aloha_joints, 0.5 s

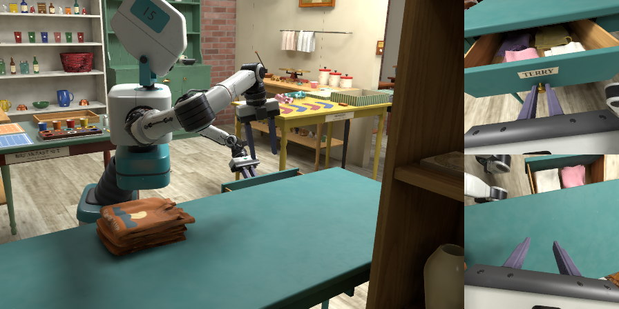R joints 128 61 -103 112 -73 95 -43, 426 -284 958, 18 2 -98, 98 6 18, 60. L joints 54 51 -77 97 -84 33 -39, 512 90 675, 29 -70 -65, -92 -39 1, 21. Torso joints 214. Base. Camera 73 -1564 1350, 18 94 -29, 98 -19 2
[0.939, 0.887, -1.350, 1.691, -1.470, 0.577, -0.686, 0.17, 2.240, 1.068, -1.796, 1.949, -1.270, 1.661, -0.756, 0.47, 0.214, 0.000, 0.000, 0.000]

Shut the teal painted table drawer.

[0.994, 0.697, -1.383, 1.581, -1.600, 0.572, -0.534, 0.00, 2.238, 1.062, -1.798, 1.943, -1.269, 1.670, -0.754, 0.47, 0.214, 0.000, 0.000, 0.000]
